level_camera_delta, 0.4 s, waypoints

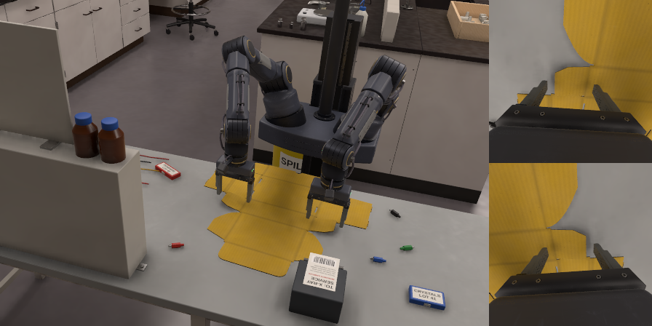R 14 862 1196, 0 100 0, -94 0 35, 90. L 288 861 1092, 0 100 0, -94 0 35, 90. Base. Camera 893, 3 53 85, 100 -5 0

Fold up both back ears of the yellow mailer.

R518498493498500495500 L481498508502500505500 B500500500
